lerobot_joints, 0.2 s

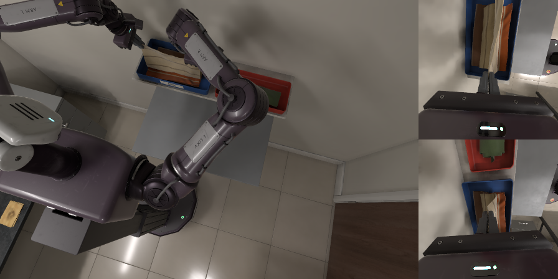R joints 131 30 -124 95 -64 22 -117, 577 -151 1283, 26 7 -96, -97 0 -26, 2. L joints 123 29 -114 93 -63 20 66, 577 81 1283, 25 -20 -95, -97 0 -26, 2. Torso joints 928. Base. Camera 62 -351 2041, 27 8 -96, 28 -96 0
{"right_j1.pos": 130.6, "right_j2.pos": 30.5, "right_j3.pos": -124.3, "right_j4.pos": 94.7, "right_j5.pos": -63.6, "right_j6.pos": 21.6, "right_j7.pos": -117.2, "right_grip.pos": 2, "left_j1.pos": 123.4, "left_j2.pos": 28.5, "left_j3.pos": -114.4, "left_j4.pos": 92.5, "left_j5.pos": -62.7, "left_j6.pos": 20.3, "left_j7.pos": 66.4, "left_grip.pos": 2, "t1.pos": 928.3, "forward.pos": 0.0, "left.pos": 0.0, "turn_left.pos": 0.0}

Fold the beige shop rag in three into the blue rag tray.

{"right_j1.pos": 129.6, "right_j2.pos": 29.9, "right_j3.pos": -124.6, "right_j4.pos": 93.3, "right_j5.pos": -62.8, "right_j6.pos": 21.2, "right_j7.pos": -117.7, "right_grip.pos": 3, "left_j1.pos": 122.7, "left_j2.pos": 28.5, "left_j3.pos": -114.7, "left_j4.pos": 91.9, "left_j5.pos": -61.7, "left_j6.pos": 19.1, "left_j7.pos": 65.8, "left_grip.pos": 3, "t1.pos": 928.3, "forward.pos": 0.0, "left.pos": -0.1, "turn_left.pos": 0.0}
